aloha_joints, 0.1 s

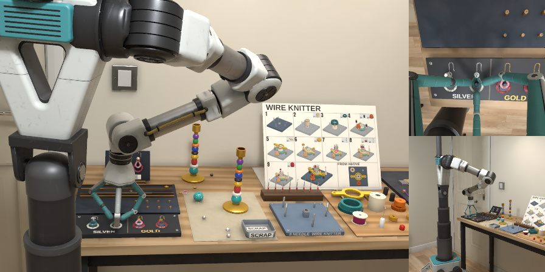R joints 69 35 -130 131 37 -66 -142, 276 -65 4, 1 5 -100, -25 -97 -5, 24, tips 0 -19 167, 16 9 167, -16 9 167. Torso joints 521. Base. Camera -911 -409 720, 94 9 -33, 12 -99 7
[1.196, 0.617, -2.269, 2.286, 0.642, -1.146, -2.470, 0.14, 0.000, -0.019, 0.167, 0.016, 0.009, 0.167, -0.016, 0.009, 0.167, 0.521, 0.000, 0.000, 0.000]

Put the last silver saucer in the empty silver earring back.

[1.196, 0.712, -2.249, 2.329, 0.634, -1.157, -2.405, 0.10, 0.000, -0.016, 0.166, 0.011, 0.006, 0.165, -0.011, 0.007, 0.165, 0.522, 0.000, 0.000, 0.000]
